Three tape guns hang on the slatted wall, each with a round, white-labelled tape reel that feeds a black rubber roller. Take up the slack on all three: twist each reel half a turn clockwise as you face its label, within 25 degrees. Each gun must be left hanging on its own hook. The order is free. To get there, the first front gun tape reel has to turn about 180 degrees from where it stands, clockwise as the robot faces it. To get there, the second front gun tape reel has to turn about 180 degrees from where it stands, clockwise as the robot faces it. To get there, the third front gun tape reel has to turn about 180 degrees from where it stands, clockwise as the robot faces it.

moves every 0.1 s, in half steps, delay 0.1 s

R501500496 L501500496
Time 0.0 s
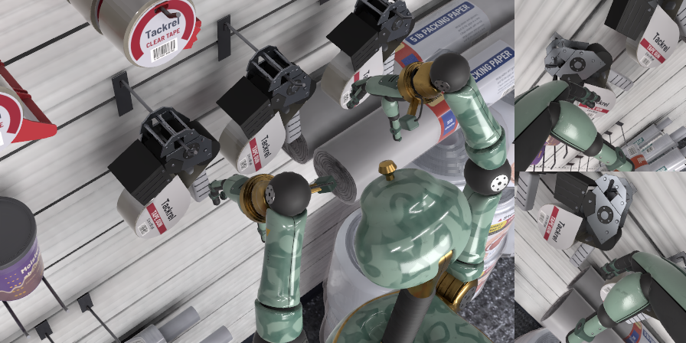C553 R554731450500600500432500573081t513490603i518589604m503590605e598734423 L499731400500600500568500427081t513510603i518411604m503411605e513730348

Lt500501500i500498500
Lt500507497i500492496m500495498
Lt500513493i500486493m500489494
Lt499516490i500482488m500483489
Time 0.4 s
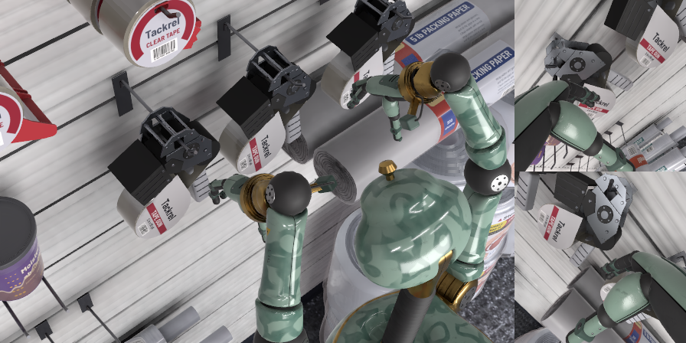C553 R554731450500600500432500573081t513490603i518589604m503590605e598734423 L499731400500600500568500427081t513517600i518405602m503406603e513730348

Lt499514489i500486489
Lt499509492i500491492m500491493
Li500494493m500494495
Li500497497
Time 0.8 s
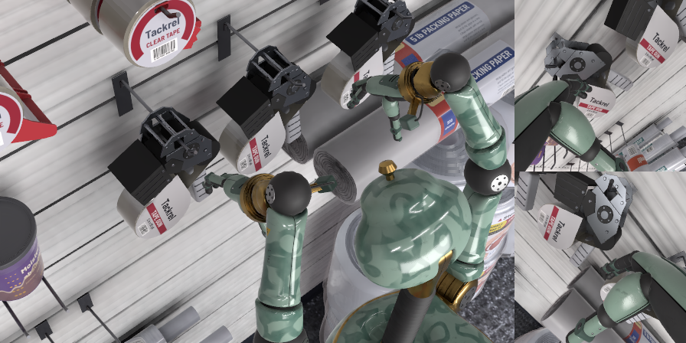C553 R554731450500600500432500573081t513490603i518589604m503590605e598734423 L499731400500600500568500427081t512530590i518391592m503392593e513730348

Lt501500500i500501501m500501500
L496506499496506505500t501499500i500503502m500502501
L488514506489518511500t501497501i500504502m500502501
L481526511477532520500t500499500
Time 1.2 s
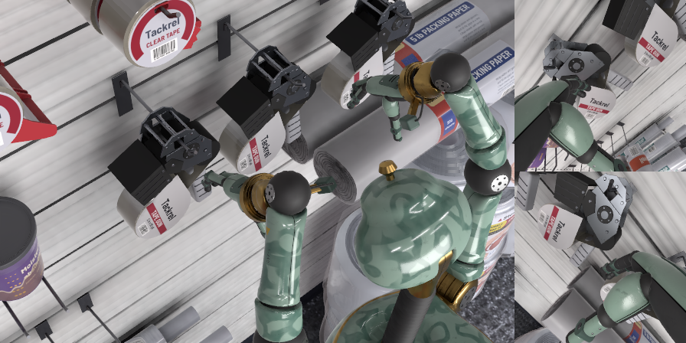C553 R554731449500600500432500573081t513490603i518589604m503590605e598734423 L498732401496600496564500423081t513530590i518392592m503391592e512731349

L478534516465542529500t500498502i500503502
L478538516459550534500
L480542513454554533500
L484540508451554533500t500501500i500499500
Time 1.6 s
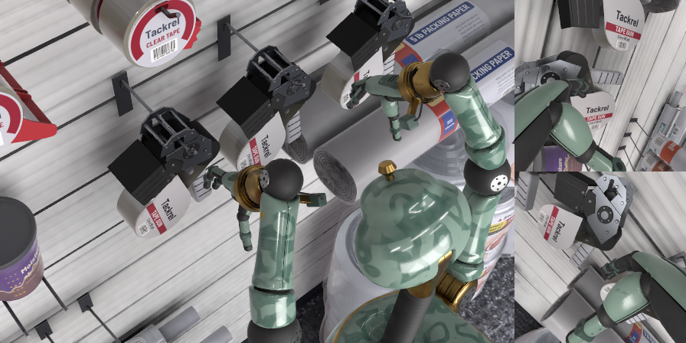C553 R554731450500600500432500573081t513490603i518589604m503590605e598734423 L492740405467590473534485407081t513528592i518395594m503392592e510732353

L488536503451552533500t500501500i500498499m500501501
L488534499451552533500
L490532497450552532500
L489528494447550532500e490506513
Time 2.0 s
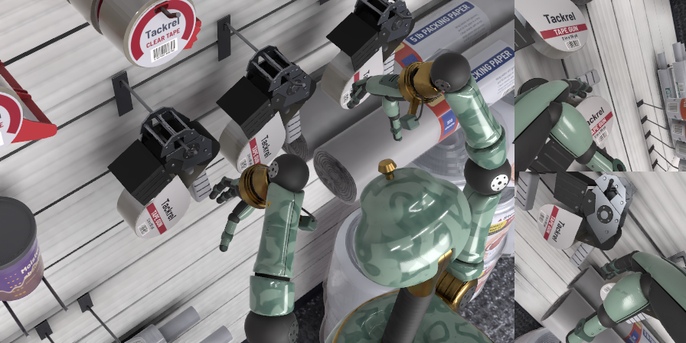C553 R554731450500600500432500573081t513490603i518589604m503590605e598734423 L489746405437568463507458410081t513529592i518393593m503392593e510733355

L489526494447550532500
L488524496446550531500
L488520493444548530500
L488518493444546530500
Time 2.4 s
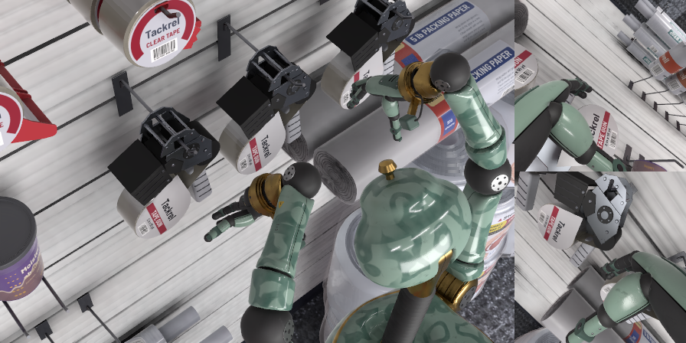C553 R554731450500600500432500573081t513490603i518589604m503590605e598733423 L485751406411534471491424436081t513529592i518393593m503393593e508733356

L488514493446546531500
L488512493443546532500e490504500
L485512493441544530500
L481512498441542530500
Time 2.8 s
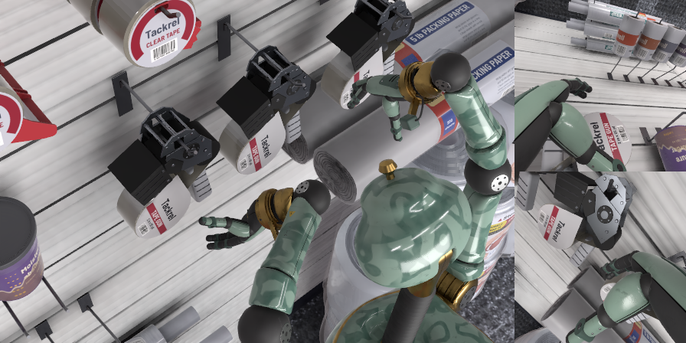C553 R554731449500600500432500573081t513490603i518589604m503590605e598734423 L482753406400500501499401483081t513529592i518393593m503393593e507733354

L482510501441542530500
L482510504441544530500
L481510505441542530500e479504491
L478512506440542529500e475506493
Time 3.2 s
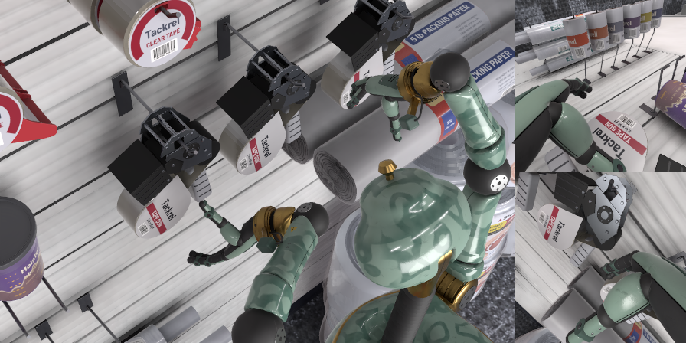C553 R554731450500600500432500573081t513490603i518589604m503590605e598734423 L478755409408485537525406525081t513529592i518393593m503393593e504734352

L475514509438542528500e477506490
L476514512441540528500e479506488
L476516514444538527500e479506488
L477514513452534523500e480506490
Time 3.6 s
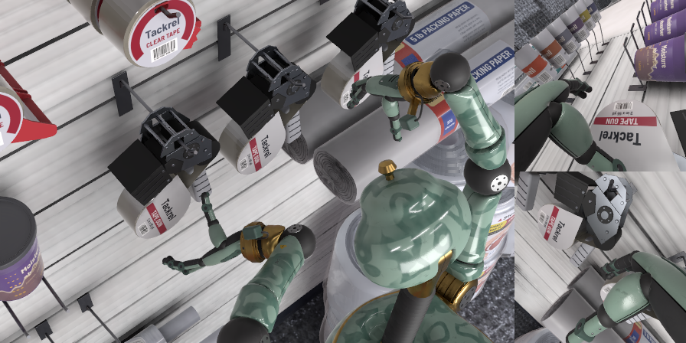C553 R554731450500600500432500573081t513490603i518589604m503590605e598734423 L473758413428492568555433550081t513529592i518393593m503393593e499735349

L483512509464526517500e483506492
L491508505479516511500e490506497
L497502500492506504500
hold
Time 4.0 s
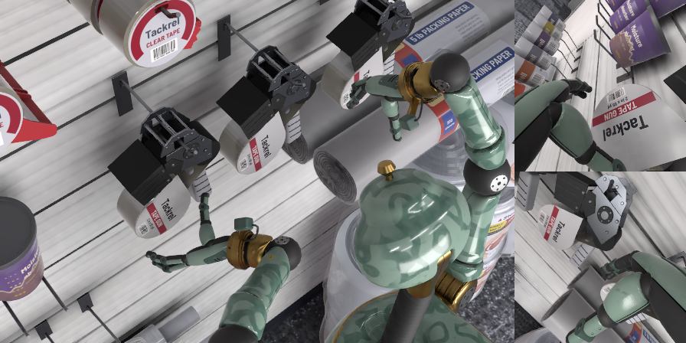C553 R554731450500600500432500573081t513490603i518589604m503590605e598734423 L471760416438500578567448553081t513529592i518393593m503393593e497735347

hold
L501500496
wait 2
L499500492
hold
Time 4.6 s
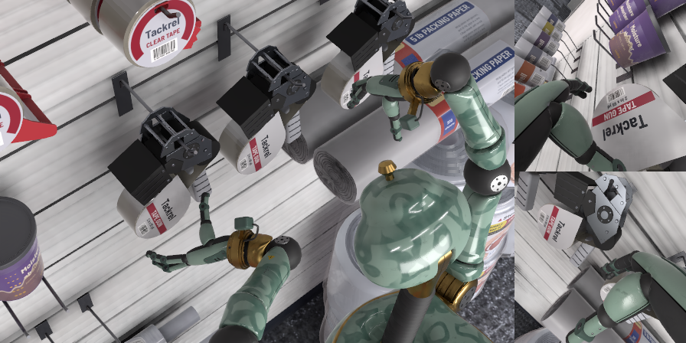C553 R554731450500600500432500573081t513490603i518589604m503590605e598734423 L471760416438500578567448553081t513529592i518393593m503393593e497735347

hold
hold
L491500508
L481502521499498502500t500498502i500502502m500502502
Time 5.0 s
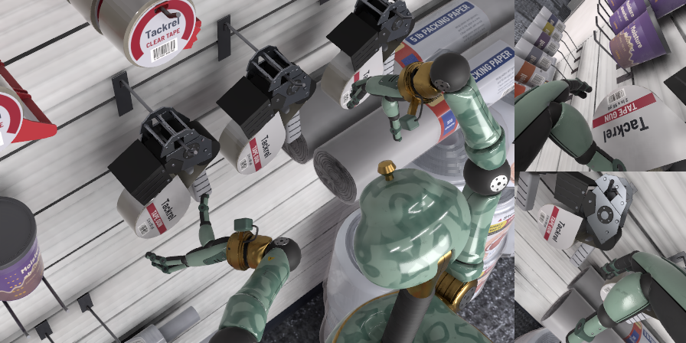C553 R554731449500600500432500573081t513490603i518589604m503590605e598734423 L470760415438500578567448553081t513529592i518393593m503393593e497736347

L480502523m500501500
L484500518500500500500i500504502m500503502
L489500511t500496503i500507505m500505504
L491500505m500504503
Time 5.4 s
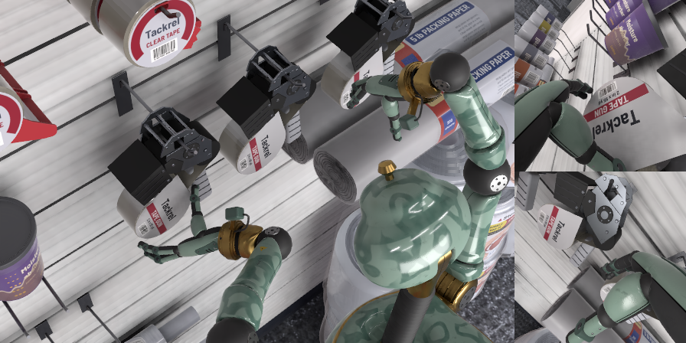C553 R554731450500600500432500573081t513490603i518589604m503590605e597734423 L466760420437500577567449554081t513527594i518396595m503394594e497736351

L494500501t500498501i500502502m500504504
Lt500502498i500499499m500504503
L500500497m500505504
L498500499499500502500m500506503
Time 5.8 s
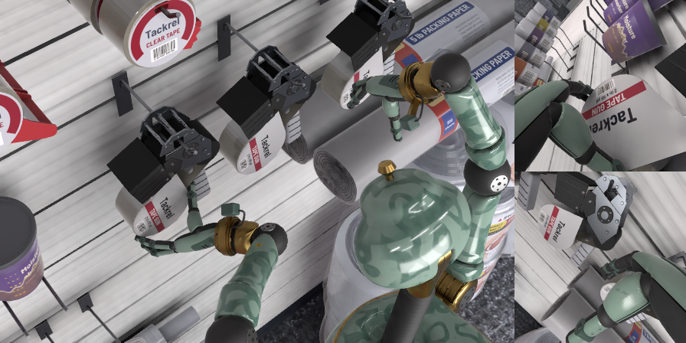C553 R554731449500600500432500573081t513490603i518589604m503590605e598734423 L465760422437500578567449554081t512526594i518398597m503400599e496737351

L497500498494500508500m500506503
L498500496487500517500t500499501i500502501m500501500e501502511
L498500493476500527500t500496503i500504502
L498502493469500537500
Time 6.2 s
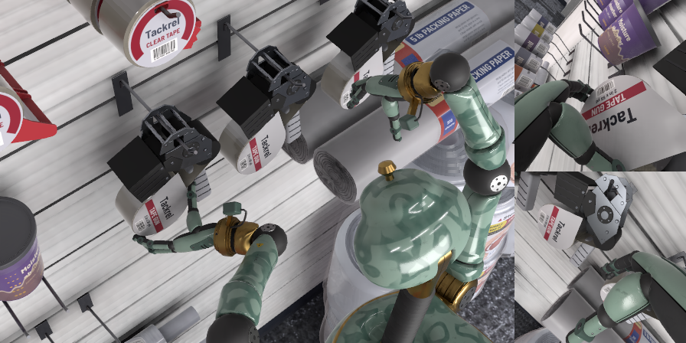C553 R554731450500600500432500573081t513490603i518589604m503590605e598734423 L465760422437500578570456556081t513527593i518398596m503404602e497737353

L496502492462500549500i500504502m500502501
L495502491455500559500m500504501e520500526
L493500489451500560500t499499500e518502526
L492498491452500559500i500504502m501503501e522502524
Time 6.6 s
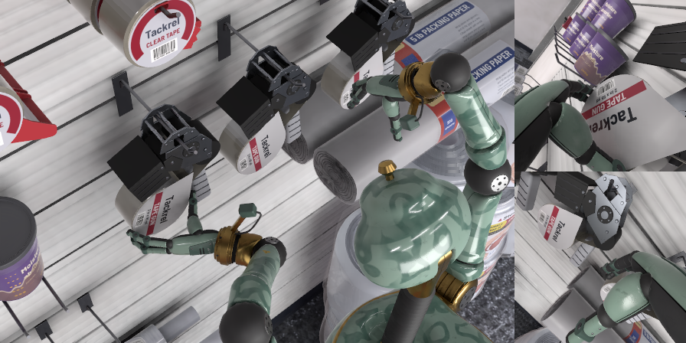C553 R554731450500600500432500573081t513490603i518589604m503590605e598734423 L464761421437500578578501563081t513524596i518399597m503403602e502736357

L492496491452498559500e524504524
L495496491452498559500
L496496492456500554500e542504530
L498496493462500549500
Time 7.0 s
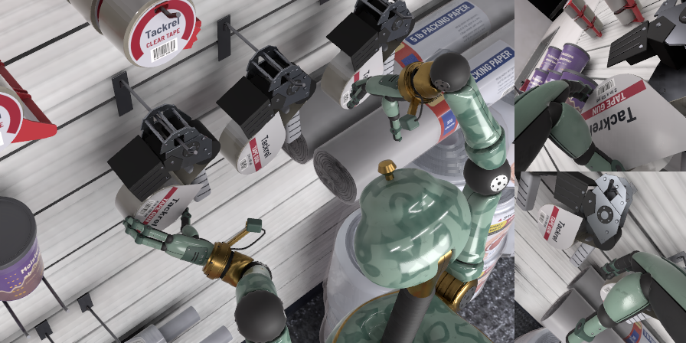C553 R554731450500600500432500573081t513490603i518589604m503590605e598734423 L462760420437500578561563549081t513524595i518399597m504404602e510736363

L498496493471500538500
L498496493479500527500
L499498494489500514500
Lt500501500
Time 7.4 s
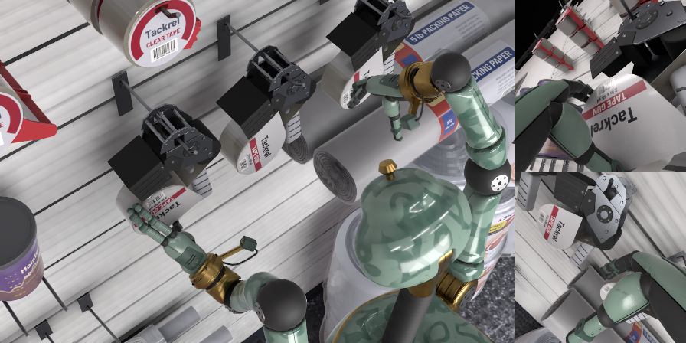C553 R554731450500600500432500573081t513490603i518589604m503590605e598734423 L462759419437500578542584534081t512523595i518400597m504404602e514737366

Lt500501500i500501500m500501500
Li500499499m500499499
Lt499502498i500497498m500497498
Lt499503497i500496497m500496497
Lt500504496i500495496m500495497
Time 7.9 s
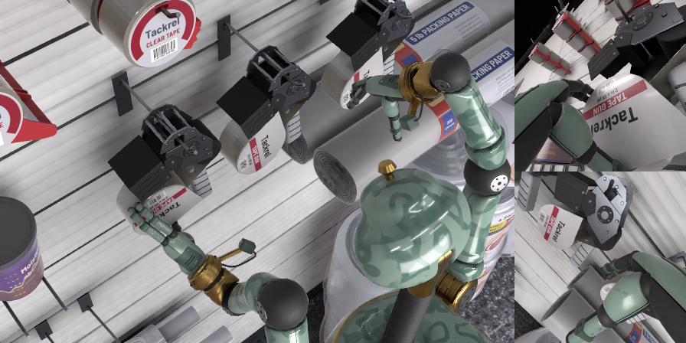C553 R554731450500600500432500573081t513490603i518589604m503590605e598734423 L462759419437500578541585533081t512525595i518399596m504403601e514737366

Lt501504496i500494496m500489492
L499500494t501502498i500496497
hold
hold
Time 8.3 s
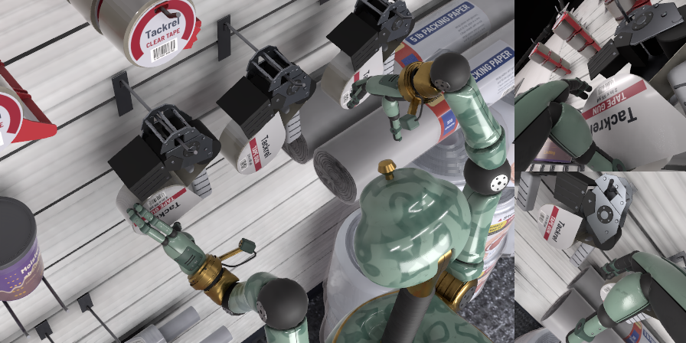C553 R554731450500600500432500573081t513490603i518589604m503590605e598734423 L462759419437500578541585533081t513530590i518392592m504393594e514737366

hold
L502500494501500498500
L505500491505500494500
L510502487516500479500e491494488
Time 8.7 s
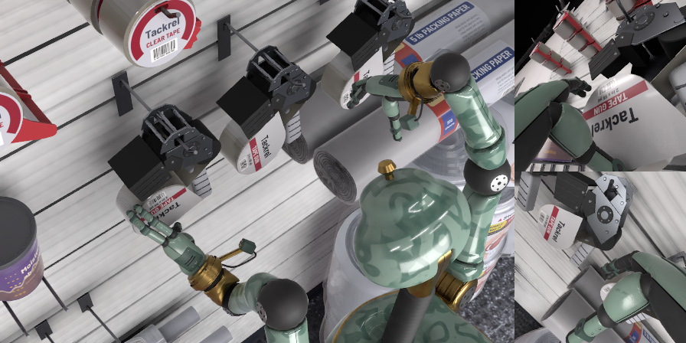C553 R554731450500600500432500573081t513490603i518589604m503590605e598734423 L462759419437500578542584534081t513530590i518392591m504391592e514737365

L515504484528498464500e485492481
L517504485544498446500e478490473
L516506489558500431500e470492470
L514506495564502421500e466494466
